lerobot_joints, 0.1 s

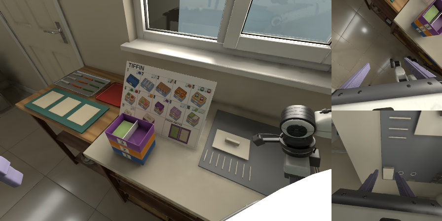R joints 80 104 -109 134 71 -95 -1, 137 -476 88, -37 -25 -89, 56 -83 0, 63. L joints -28 130 41 121 -57 77 -129, 362 251 295, 0 0 -100, 0 -100 0, 128. Torso joints 388. Base. Head -24 44. Camera 145 -33 581, 66 -29 -70, -41 -91 0
{"right_j1.pos": 80.0, "right_j2.pos": 104.4, "right_j3.pos": -108.7, "right_j4.pos": 134.2, "right_j5.pos": 70.7, "right_j6.pos": -94.9, "right_j7.pos": -1.3, "right_grip.pos": 49, "left_j1.pos": -28.5, "left_j2.pos": 130.2, "left_j3.pos": 41.1, "left_j4.pos": 121.1, "left_j5.pos": -57.3, "left_j6.pos": 77.0, "left_j7.pos": -129.0, "left_grip.pos": 100, "t1.pos": 388.3, "forward.pos": 0.0, "left.pos": 0.0, "turn_left.pos": 0.0, "pan.pos": -24.0, "tilt.pos": 44.0}

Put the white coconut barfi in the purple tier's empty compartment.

{"right_j1.pos": 78.0, "right_j2.pos": 105.6, "right_j3.pos": -114.7, "right_j4.pos": 132.9, "right_j5.pos": 62.6, "right_j6.pos": -90.6, "right_j7.pos": -5.9, "right_grip.pos": 49, "left_j1.pos": -28.8, "left_j2.pos": 130.2, "left_j3.pos": 40.9, "left_j4.pos": 121.2, "left_j5.pos": -57.5, "left_j6.pos": 76.8, "left_j7.pos": -128.9, "left_grip.pos": 100, "t1.pos": 390.1, "forward.pos": 0.1, "left.pos": 0.0, "turn_left.pos": 0.0, "pan.pos": -23.8, "tilt.pos": 44.0}
